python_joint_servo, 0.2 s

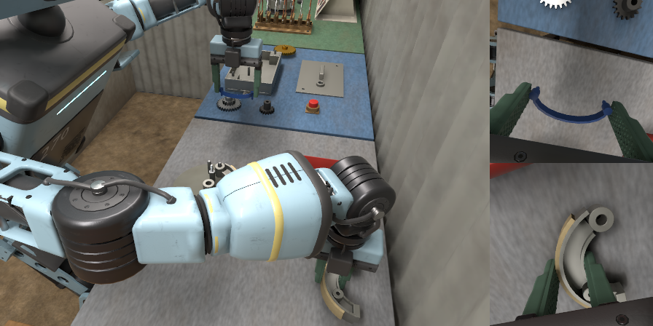R joints 127 15 -99 47 97 -86 -55, 689 -180 18, 0 -1 -100, 100 -8 0, 27. L joints 140 51 -88 120 -74 97 -20, 436 215 131, 0 0 -100, 100 -1 0, 86. Torso joints 296. Base. Camera 607 -519 548, -15 74 -66, 98 21 1
right.servo_j([2.216, 0.267, -1.721, 0.816, 1.694, -1.508, -0.954])
right.gripper.move(0.027)
left.servo_j([2.439, 0.887, -1.542, 2.096, -1.298, 1.693, -0.348])
left.gripper.move(0.086)
torso.move(0.296)
base.move(0.000, 0.000, 0.000)

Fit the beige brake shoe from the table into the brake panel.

right.servo_j([2.226, 0.268, -1.716, 0.818, 1.695, -1.519, -0.953])
right.gripper.move(0.019)
left.servo_j([2.439, 0.888, -1.542, 2.097, -1.298, 1.693, -0.348])
left.gripper.move(0.080)
